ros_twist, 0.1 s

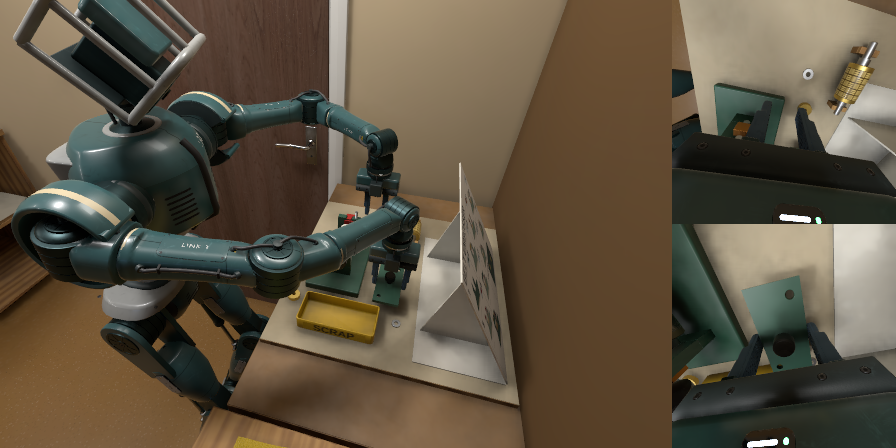R 555 45 60, -1 0 -100, 100 -10 -1, 62. L 497 246 121, 0 0 -100, 100 -10 0, 34. Base. Camera 512 -564 715, -12 77 -63, 99 17 2

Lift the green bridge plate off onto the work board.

right_twist: {linear: {x: 0.006, y: -0.007, z: -0.092}, angular: {x: 0.00, y: 0.00, z: 0.00}}
right_gripper: {position: 0.053}
left_twist: {linear: {x: -0.126, y: -0.102, z: 0.155}, angular: {x: 0.00, y: 0.00, z: 0.00}}
left_gripper: {position: 0.034}
cmd_vel: {linear: {x: 0.000, y: 0.000}, angular: {z: 0.00}}
